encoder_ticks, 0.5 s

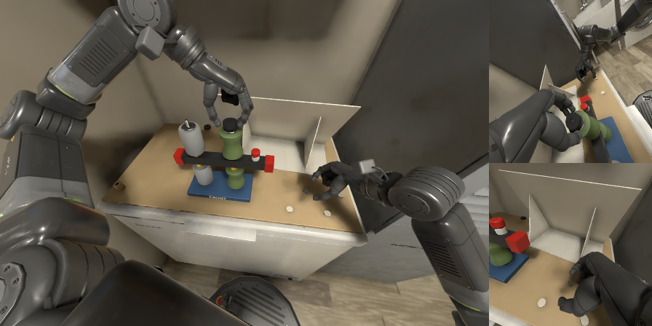R joints 43 30 -34 126 51 -84 55, 420 -40 959, -13 49 -87, 97 26 0, 32, tips 16 15 124, 15 79 125, 6 43 74, -10 40 66, -22 39 59. L joints 103 62 -64 112 113 -84 -6, 388 206 1141, -1 1 -100, -47 88 1, 38, tips 16 -21 124, 24 -74 125, 6 -73 126, -10 -42 57, -22 -41 52. Torso joints 268. Base. Head 23 44. Camera 97 34 1357, 62 29 -73, 40 -92 -2
2534,2394,1665,3479,2632,1088,2673,32,16,15,124,15,79,125,6,43,74,-10,40,66,-22,39,59,3224,2758,1316,3319,3335,1096,1982,38,16,-21,124,24,-74,125,6,-73,126,-10,-42,57,-22,-41,52,268,0,0,2048,2315,2549

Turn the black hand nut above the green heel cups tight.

2532,2394,1664,3478,2631,1089,2673,32,16,15,125,15,79,125,6,43,74,-10,40,66,-22,39,60,3349,2716,1232,3483,3050,963,2742,38,15,-21,124,23,-74,125,6,-73,126,-10,-40,65,-22,-40,58,269,0,0,2048,2315,2549
